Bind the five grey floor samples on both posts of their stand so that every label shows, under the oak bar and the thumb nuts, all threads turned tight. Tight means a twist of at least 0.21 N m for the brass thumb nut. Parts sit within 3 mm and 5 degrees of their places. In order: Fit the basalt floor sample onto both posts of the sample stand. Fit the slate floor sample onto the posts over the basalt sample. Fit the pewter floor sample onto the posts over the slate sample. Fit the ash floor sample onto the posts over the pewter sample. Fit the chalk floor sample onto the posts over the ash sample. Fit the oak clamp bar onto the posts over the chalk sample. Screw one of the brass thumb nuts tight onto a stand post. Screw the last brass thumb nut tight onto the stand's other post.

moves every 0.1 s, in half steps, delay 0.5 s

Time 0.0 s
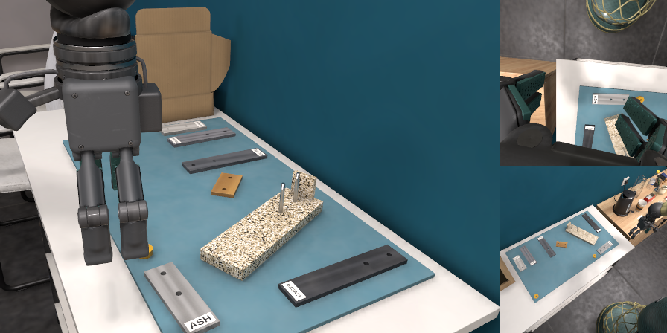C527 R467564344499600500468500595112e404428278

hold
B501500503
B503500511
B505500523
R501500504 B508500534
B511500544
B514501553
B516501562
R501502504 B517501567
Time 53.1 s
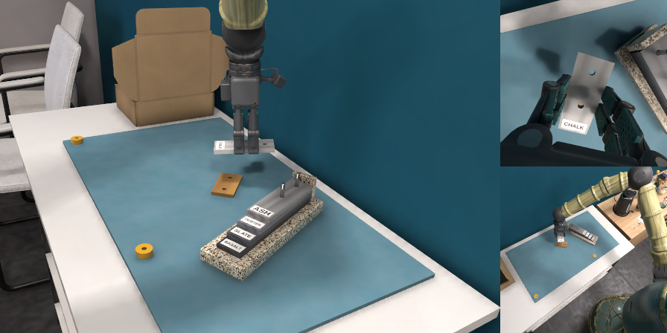C527 R500599476506600501510501401049e484469382

R542498430496462499500
R529506451497482501500
R516514471498494499500
R506512489
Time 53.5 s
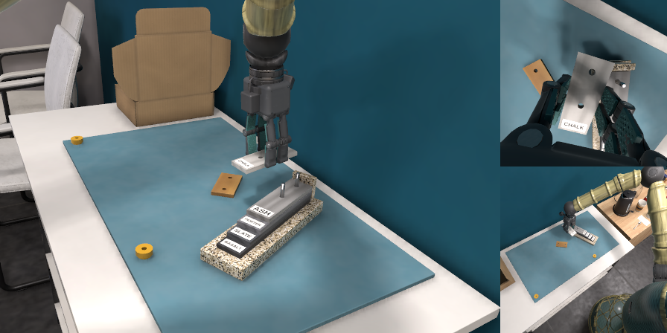C527 R511597459506600502565497424049e496475358

hold
hold
hold
hold
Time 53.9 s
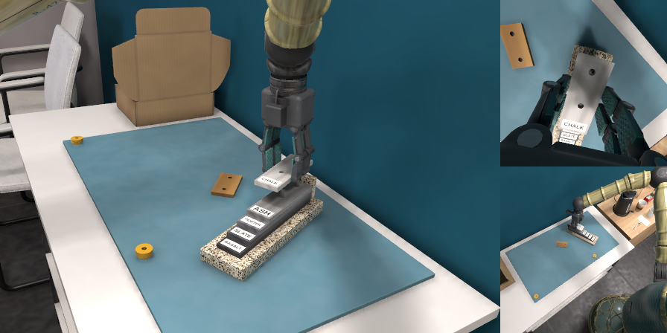C527 R519597445506600502582497442049e502480340

R500502500499500504500
R500506500
R500510500
R498510499499500502500
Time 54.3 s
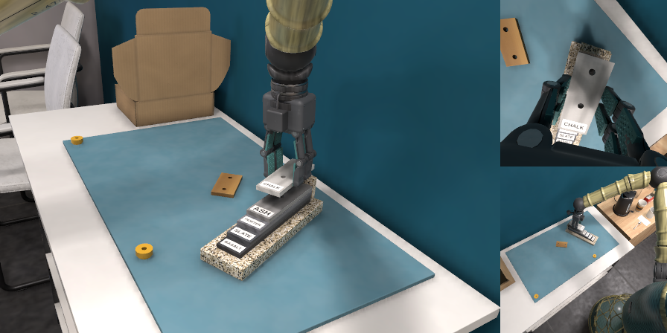C527 R519598444507600501582495442049e502481340

R498510499
R498510499
R498510499
R497510501
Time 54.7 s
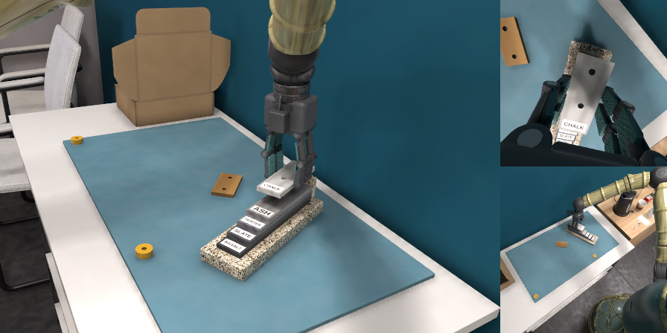C527 R520599444505600501582497442049e503482340

R496510501
hold
R498506499
hold
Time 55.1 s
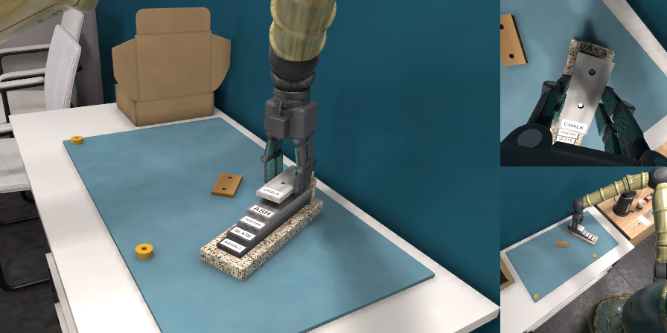C527 R519602444504600501582497443049e503483341

hold
R500504500499500502500
R500512500498500506500
R500516500498500506500
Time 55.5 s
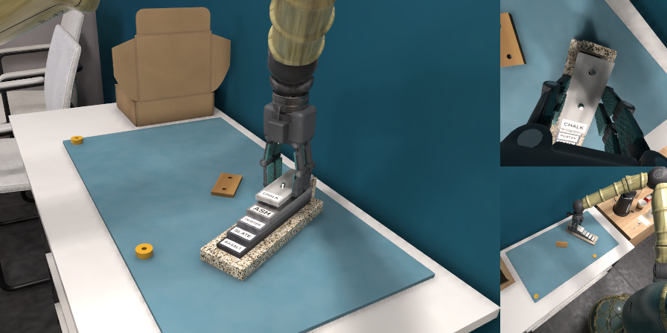C527 R519604444504600501582497443049e503483342

R500514500501500504517
R498506499
hold
hold
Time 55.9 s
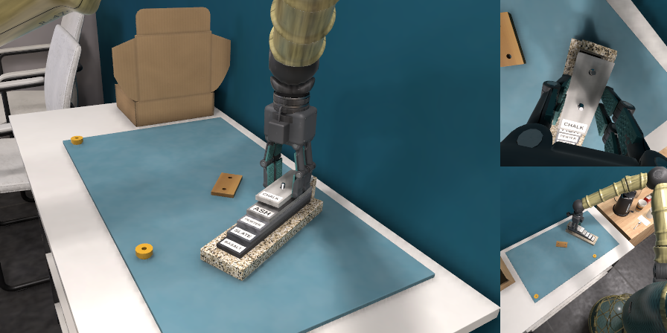C527 R519605444503600500582498443049e504484342

hold
hold
hold
hold
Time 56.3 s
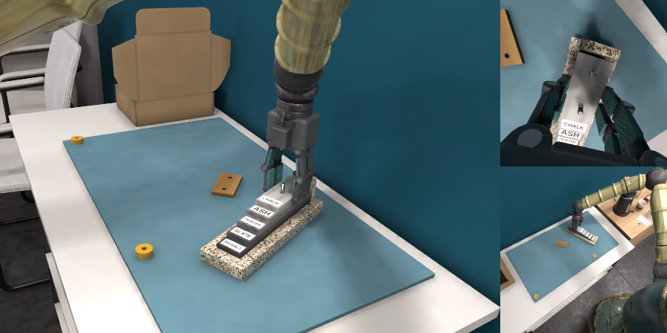C527 R520607444500600500582500443049e505486343

hold
hold
R500488500
R497472501
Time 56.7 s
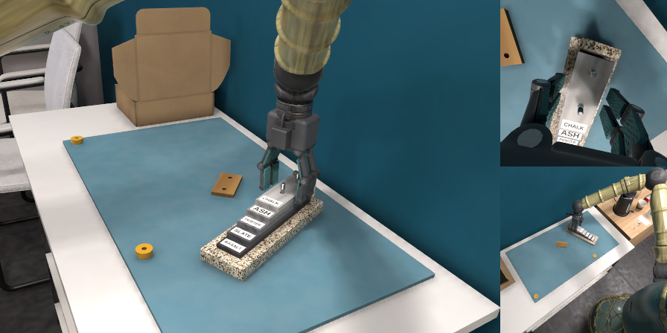C527 R519607444500600500582500443066e505486343

R489454509500494500500e494486492
R477444520498486499500e492484499
R454458544498480499500e488482530
R433486564500474500500
R421514573500470500500
R422532571500468500500
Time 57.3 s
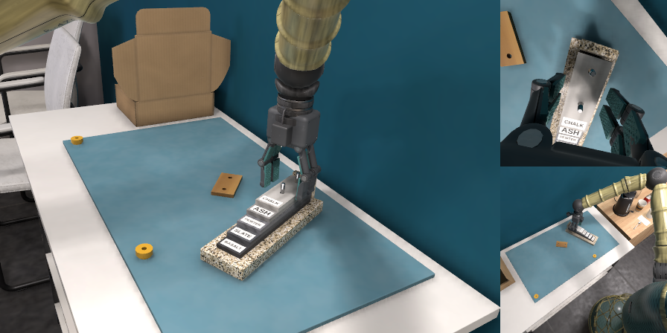C527 R520604444500600500582500442066e504485341

R428544567500470500500
R436552561502472501500e490520581
R448556548502480501500e495526568
R463554534502490501500e495524553
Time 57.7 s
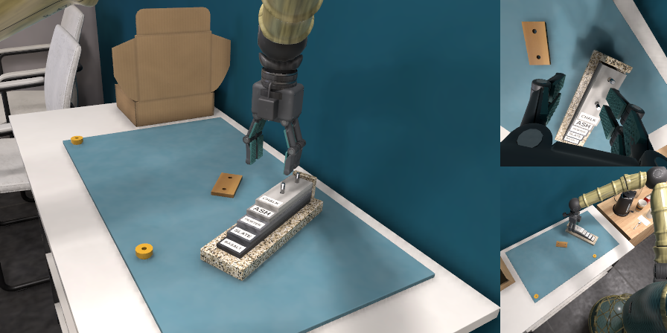C527 R510596453500600500589500455066e502482348

R479542518502496501500e497518535
R492528506e501514517
R497514501
hold
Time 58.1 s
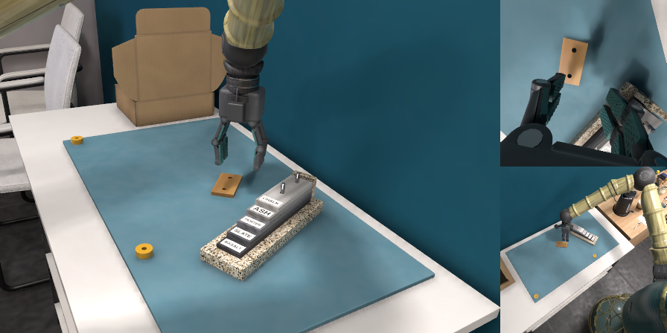C527 R495605468500600499597500476066e499483367

hold
R498498499
R498500499
R497514501
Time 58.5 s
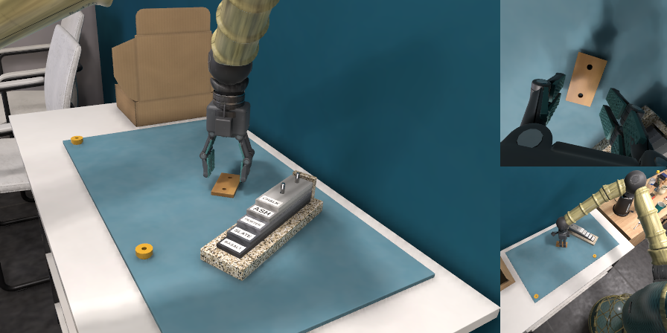C527 R489615473500600500598500481066e498487376

R497528501
R497532501
R498528499
R498516499
hold
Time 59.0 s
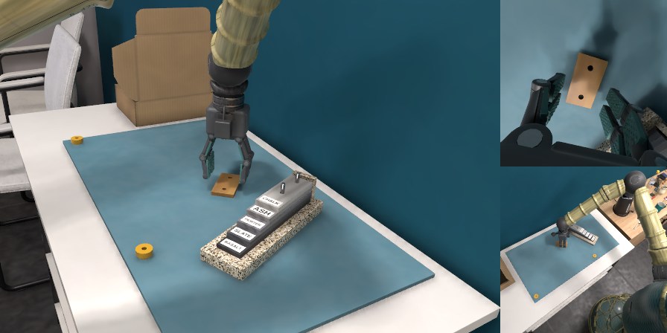C527 R489616473500600500598500481066e498487376

R500500500
R500498500500498500471
hold
hold
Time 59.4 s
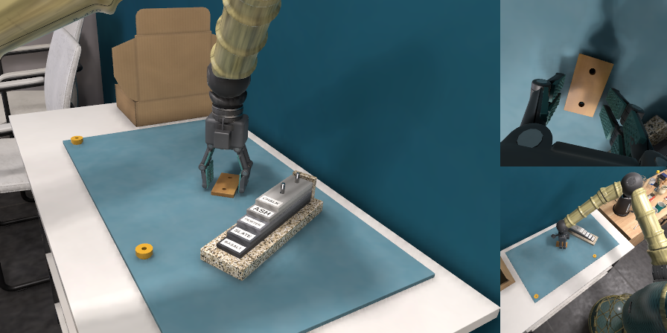C527 R489622473500600500598500481066e498490379

hold
hold
hold
R501488498
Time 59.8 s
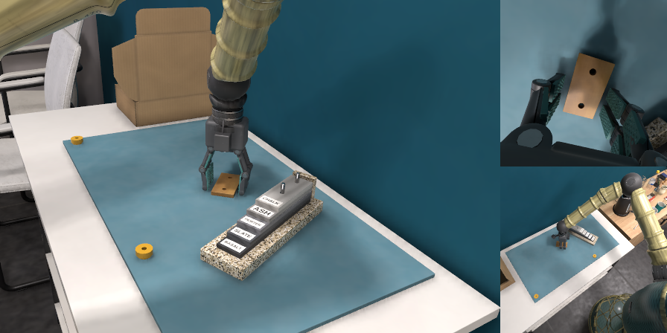C527 R489623473500600500598500482062e499490379

R503474497501502498500
R511458487501508498500
R523446476501512498500e504474455
R540440461501520496500e509474435
R557438447499528496500
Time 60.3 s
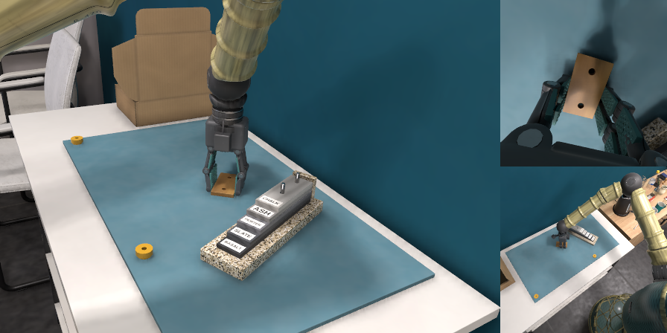C527 R489622473500600500598500482049e499490379

R565438437499530496500
R567440436501530496500
R567442436501530496500
R565450437499528496500e503486421
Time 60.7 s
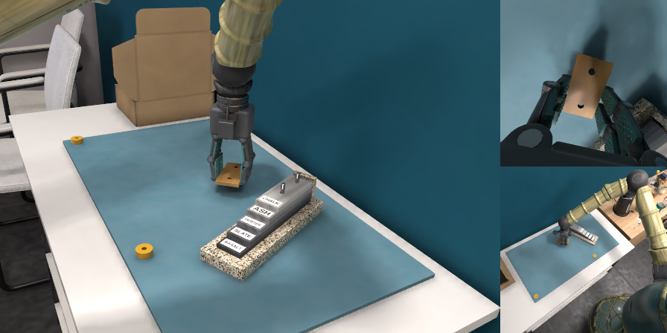C527 R493613469502600501597499475049e499486373

R555474447499520497500
R545500458499512497500
R526516477
R509520492
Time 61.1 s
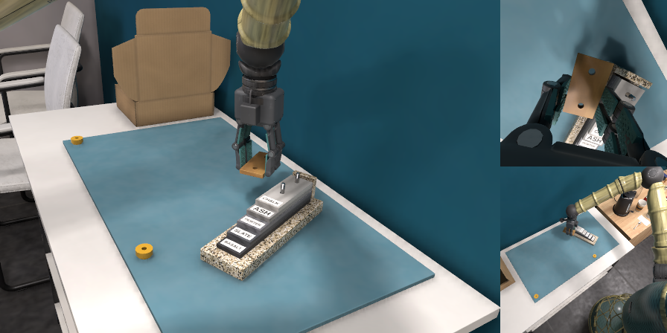C527 R507599456504600502589497454049e500480354

R501514498500500500500
R498504499
hold
hold
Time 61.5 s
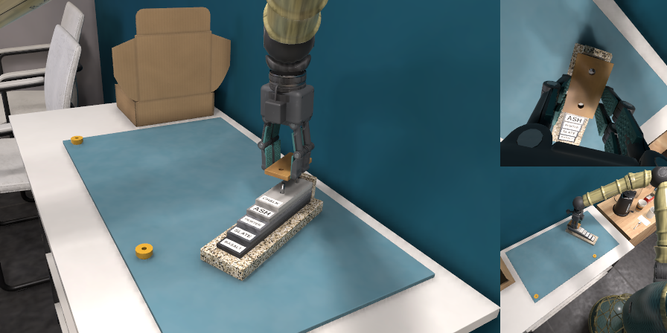C527 R519596445506600501582496442049e501479340

hold
R497502501
R499508502
R499510502
